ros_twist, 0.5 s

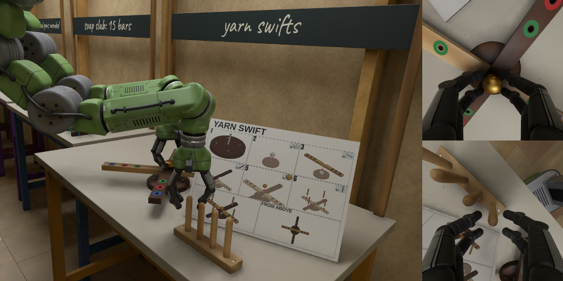R 418 -360 94, 0 0 -100, -84 55 0, 37, tips 18 -26 146, 18 27 147, -18 26 147, -18 -26 147. L 504 -54 80, 0 0 -100, -100 4 0, 30, tips 19 23 147, 18 -23 146, -18 -24 147, -18 24 147. Base. Camera 43 -1011 470, 53 81 -27, 85 -53 7

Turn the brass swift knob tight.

right_twist: {linear: {x: 0.000, y: 0.000, z: 0.000}, angular: {x: 0.00, y: 0.00, z: 0.00}}
right_gripper: {position: 0.037}
right_thumb: {thumb_x: 0.000, thumb_y: 0.000, thumb_z: 0.000}
right_index: {index_x: 0.000, index_y: 0.000, index_z: 0.000}
right_middle: {middle_x: 0.000, middle_y: 0.000, middle_z: 0.000}
right_ring: {ring_x: 0.000, ring_y: 0.000, ring_z: 0.000}
left_twist: {linear: {x: 0.000, y: -0.001, z: 0.000}, angular: {x: 0.00, y: 0.00, z: -0.08}}
left_gripper: {position: 0.017}
left_thumb: {thumb_x: 0.000, thumb_y: -0.018, thumb_z: 0.000}
left_index: {index_x: 0.000, index_y: 0.014, index_z: 0.002}
left_middle: {middle_x: 0.000, middle_y: 0.018, middle_z: 0.000}
left_ring: {ring_x: 0.000, ring_y: -0.017, ring_z: 0.000}
cmd_vel: {linear: {x: 0.000, y: 0.000}, angular: {z: 0.000}}
